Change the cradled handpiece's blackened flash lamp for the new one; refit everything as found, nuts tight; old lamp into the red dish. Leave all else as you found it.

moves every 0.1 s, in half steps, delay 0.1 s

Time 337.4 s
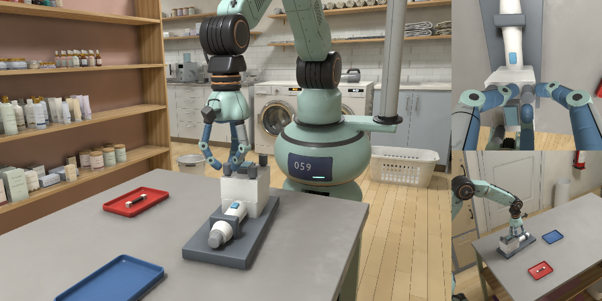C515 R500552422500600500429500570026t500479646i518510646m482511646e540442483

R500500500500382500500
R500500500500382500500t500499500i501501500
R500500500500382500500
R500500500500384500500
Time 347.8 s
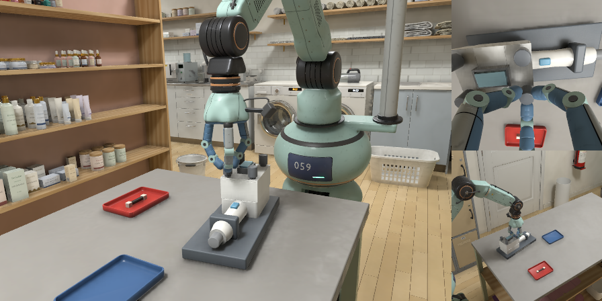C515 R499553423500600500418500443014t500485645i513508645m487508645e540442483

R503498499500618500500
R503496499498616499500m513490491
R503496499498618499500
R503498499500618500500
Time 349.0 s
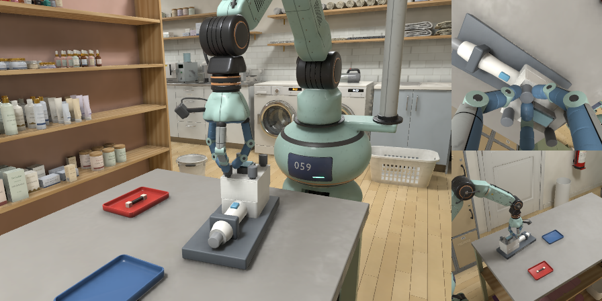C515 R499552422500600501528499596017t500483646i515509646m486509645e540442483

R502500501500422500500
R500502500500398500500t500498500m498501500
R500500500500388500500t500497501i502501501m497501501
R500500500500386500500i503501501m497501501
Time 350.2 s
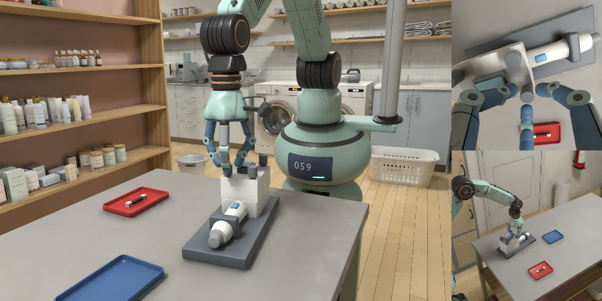C515 R499552422500600500412500453028t500478646i519511646m481511647e541442484

R500500500502386501500
R500500500502388501500
R500500500500386500500
R500500500500386500500
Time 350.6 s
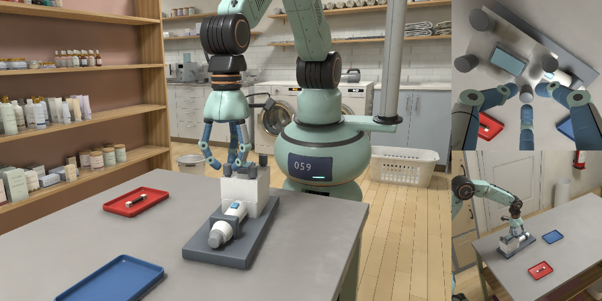C515 R499552422500600500479500402028t500478646i519511646m481511647e541442483

R500500500502386501500
R500500500502386501500
R500500500500386500500
R500500500500390500500t500505500i496498500m504498500
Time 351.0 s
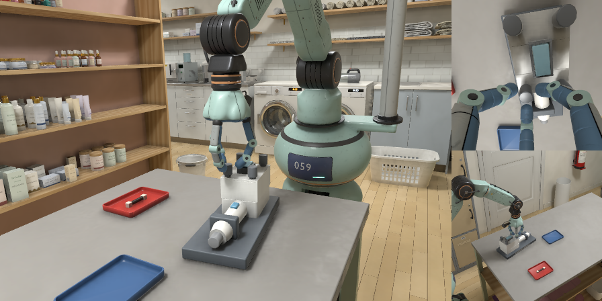C515 R499552422500600500561500420028t500478646i519511646m481511647e540442483

R500502500500408500500
R500504500500436500500i496498500m504497500
R500502500500466500500t500501500i499500500m501499500
Rt500504498i495497497m505497497
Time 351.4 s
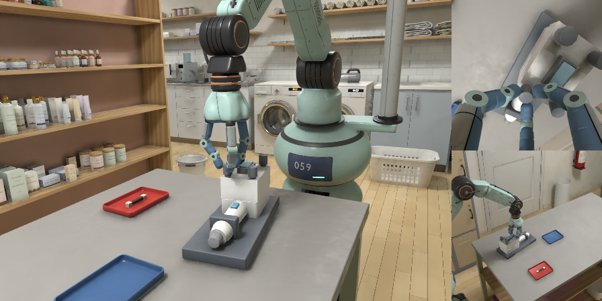C515 R499552423500600500595500469020t500482647i515509646m484509647e540442483

R500500500t500509496i489494494m511494494
Rt500514493i483490490m517490490
R500500500500504500500t500516492i482489489m519489488
R500500500500524500500t500512494i486492492m514491491
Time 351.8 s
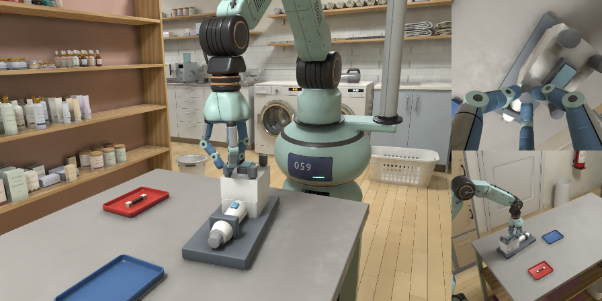C515 R499553423500600500595500470014t500484646i512507645m487508645e540442483

R500500500500548500500t500512494m514491491
R500500500500576500500
R500500500500600500500t500513494
R500500500500610500500t500514493i485491491m516490490
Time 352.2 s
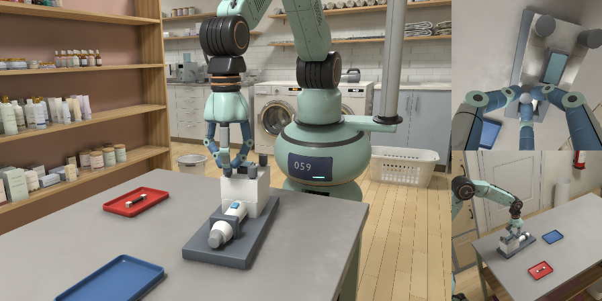C515 R499553422500600500574500432014t500484646i512507645m487508645e540442483

R500500500500612500500t500516492i483489489m518489488
R500500500500610500500t500517490i480488486m520487486
R502500501500610500500t500518490i479487486m521486485
R502500501498612499500
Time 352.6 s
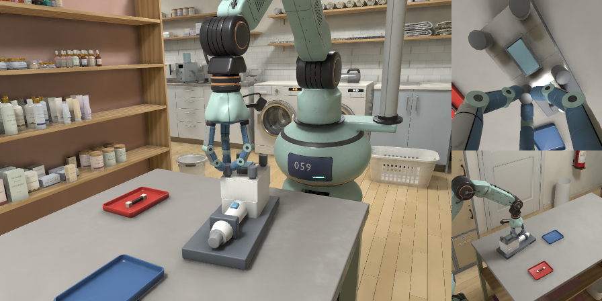C515 R499553422500600501499501400013t500485645i512507644m487508645e540442483

R502498501498610499500
R501500503500610500500
R502500501500608500500
R502500501498592499500
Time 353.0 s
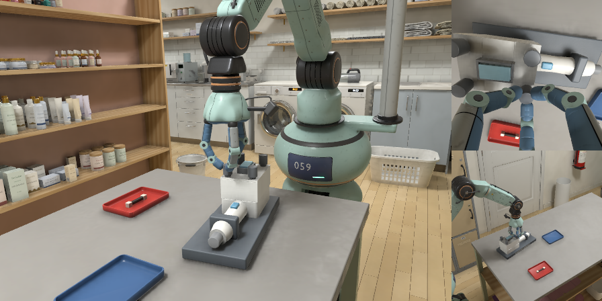C515 R499553422499600501425500434013t500485645i512507645m487508645e540442483

R502500501498574499500
R502498501500566500500
R502500501501564498500
R502500501500564500500
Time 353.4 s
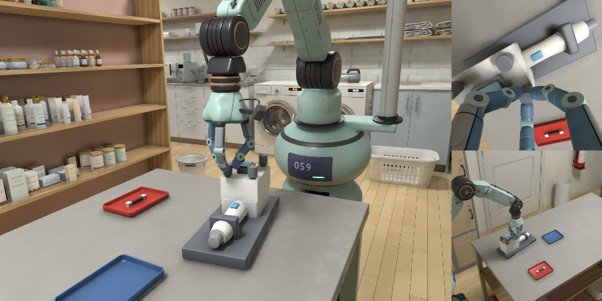C515 R499553422500600500401500485013t500485645i512507645m487508645e540442483

R502498501500564500500
R502498501500564500500
R502500501500566500500
R503500499498566499500i478489485m520484485
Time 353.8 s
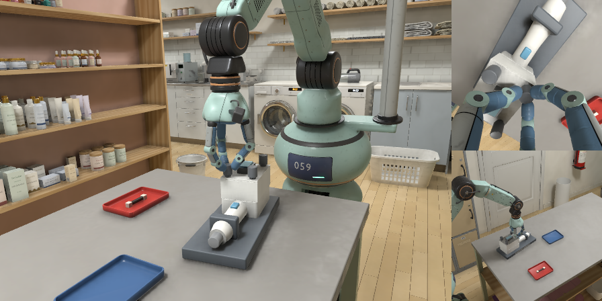C515 R499553423500600501406500533013t500485645i513506645m489509645e540442483

R503498499498564499500
R503498499500564500500i476490484m518483485
R503500499500564500500
R501498498500564500500i474492484m515481486
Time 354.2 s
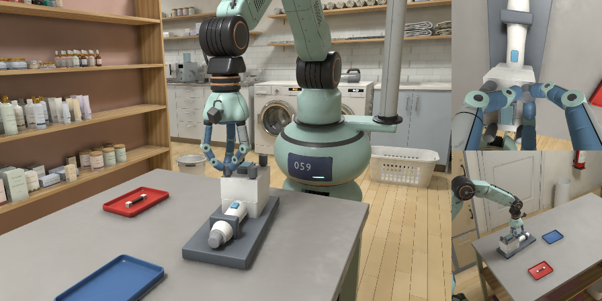C515 R499553423500600500432500573013t500485645i515504645m491510644e540442483

R501498498500562500500
R499498497500548500500i473494484m513480487
R501498498500530500500
R501498498500522500500i472496484m512477486
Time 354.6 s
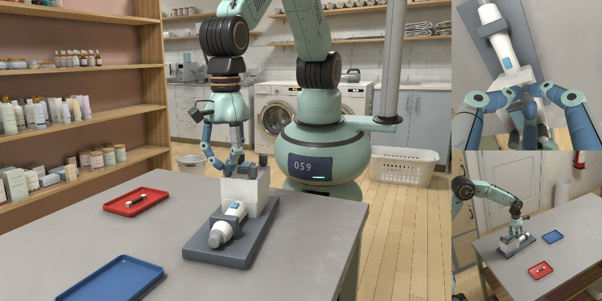C515 R499553423500600500466500594013t500485645i515503645m492511644e540442483

R500500500500496500500
Rt501517490i471498484m511475486
hold
Rt501518490i472499484m511474486
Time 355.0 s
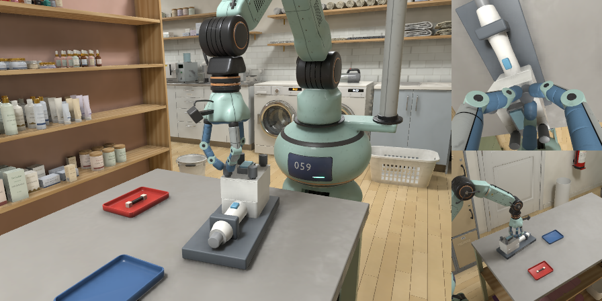C515 R499553423500600500465500594013t500485645i514503644m491511644e540442483

hold
Rt501514493i478496488m511481489
Rt500505498i492499497m504494497
Rt500499500i501501500m499500500
Rt500497500i502502500m497501500
Rt500495500i503503500m495502500
Rm496501500
Rt500498500i502502500
